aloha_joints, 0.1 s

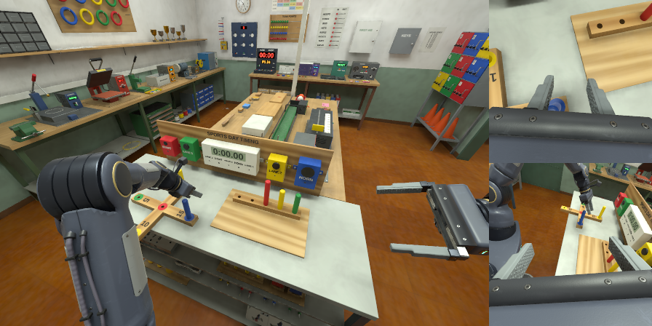R joints -24 -7 -46 98 43 96 58, 344 -228 430, 14 93 -35, 95 -3 30, 110. L joints -5 29 -34 92 43 39 97, 574 325 174, 52 -28 -81, -47 -88 0, 48. Torso joints 563. Base. Camera 58 16 733, 80 15 -59, 18 -98 0
[-0.089, 0.506, -0.594, 1.614, 0.746, 0.688, 1.691, 0.43, -0.427, -0.125, -0.808, 1.708, 0.759, 1.682, 1.015, 1.00, 0.563, 0.000, 0.000, 0.000]

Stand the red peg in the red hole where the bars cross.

[-0.184, 0.552, -0.575, 1.584, 0.721, 0.671, 1.761, 0.43, -0.427, -0.127, -0.808, 1.710, 0.758, 1.682, 1.015, 1.00, 0.563, 0.000, 0.000, 0.000]
